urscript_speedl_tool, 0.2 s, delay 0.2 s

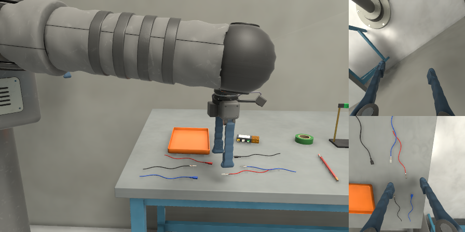R 135 343 755, 0 100 0, 13 0 -99, 77. L -534 216 1396, 0 100 0, -66 0 75, 124. Camera 406, 0 29 96, 100 0 0

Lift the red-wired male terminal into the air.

speedl(in_tool([-0.002, -0.001, 0.012, 0.00, -0.01, -0.04]), a=5) # right
rq_move(224) # right
speedl(in_tool([0.000, 0.000, 0.000, 0.00, 0.00, 0.00]), a=5) # left
rq_move(0) # left
